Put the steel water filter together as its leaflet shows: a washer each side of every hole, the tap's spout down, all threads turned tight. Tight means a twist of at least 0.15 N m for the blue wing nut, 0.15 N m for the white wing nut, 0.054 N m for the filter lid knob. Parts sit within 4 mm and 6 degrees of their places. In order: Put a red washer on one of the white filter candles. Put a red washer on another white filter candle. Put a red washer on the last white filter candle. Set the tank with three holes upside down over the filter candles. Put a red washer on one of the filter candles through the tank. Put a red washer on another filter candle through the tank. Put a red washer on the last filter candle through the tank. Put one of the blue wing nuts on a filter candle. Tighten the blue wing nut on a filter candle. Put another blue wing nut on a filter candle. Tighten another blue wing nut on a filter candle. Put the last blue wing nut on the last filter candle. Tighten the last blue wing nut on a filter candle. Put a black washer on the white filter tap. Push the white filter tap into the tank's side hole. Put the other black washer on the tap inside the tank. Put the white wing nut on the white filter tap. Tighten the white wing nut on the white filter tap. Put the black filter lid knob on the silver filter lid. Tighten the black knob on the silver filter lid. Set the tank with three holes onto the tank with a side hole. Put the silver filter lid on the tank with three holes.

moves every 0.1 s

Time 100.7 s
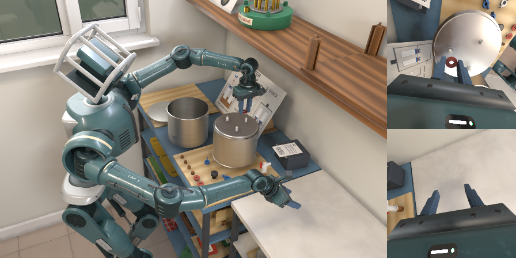C536 R594739476574564520527500404060e483701438 L558713579500600499409500459027e490663611

hold
hold
hold
L501503498
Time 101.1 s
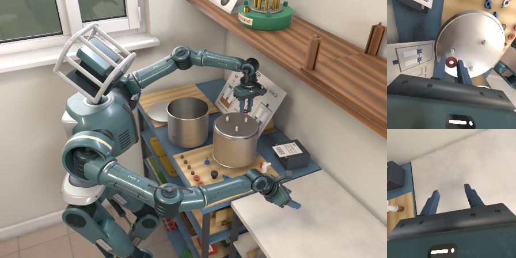C536 R594739476574564520527500404060e483701438 L559713580500600500409500459027e490663611

L502507496
L503512494
L503514493
L502513495
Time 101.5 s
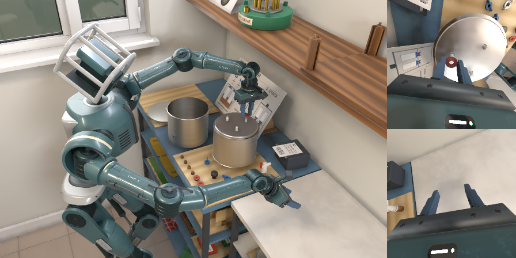C536 R594739476574564520527500404060e483701438 L560717577500600500409500459027e491665609

L501511498e501501498
L500507500
L500504500
hold
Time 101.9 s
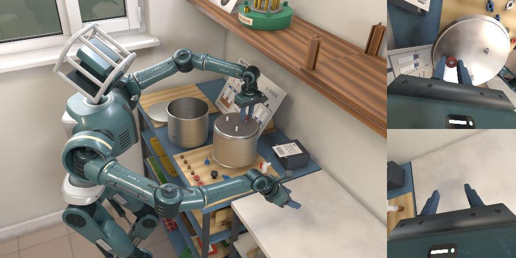C536 R594739476574564520527500404060e483701438 L560721577500600500409500459027e492666609

hold
hold
hold
L500505500
L499510500500500500511
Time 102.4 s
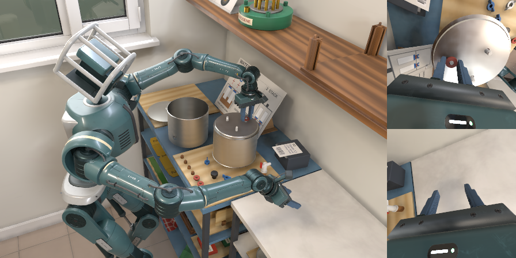C536 R594739476574564520527500404060e483701438 L560721577500600500409500459027e492666609

L499509500
hold
hold
L500500500
L500495500
